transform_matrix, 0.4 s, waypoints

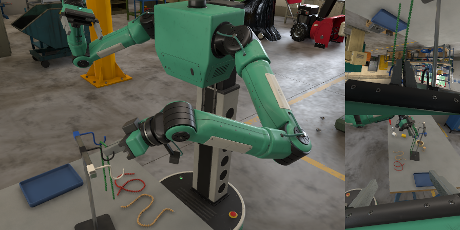R 472 -156 1283, 22 82 -53, 96 -8 28, 110. L 665 294 1097, 49 -71 -51, 84 55 5, 4. Camera 967 862 1530, -59 -65 -47, -74 67 1
right matrix: -0.189 0.957 0.221 0.472 0.567 -0.077 0.820 -0.156 0.801 0.280 -0.528 1.283; gripper: 0.110
left matrix: -0.247 0.836 0.490 0.665 0.450 0.547 -0.706 0.294 -0.858 0.046 -0.511 1.097; gripper: 0.004

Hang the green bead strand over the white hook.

right matrix: -0.190 0.957 0.221 0.472 0.567 -0.077 0.820 -0.157 0.802 0.281 -0.528 1.282
left matrix: -0.145 0.899 0.413 0.659 0.725 0.381 -0.574 0.283 -0.673 0.217 -0.707 1.138; gripper: 0.000
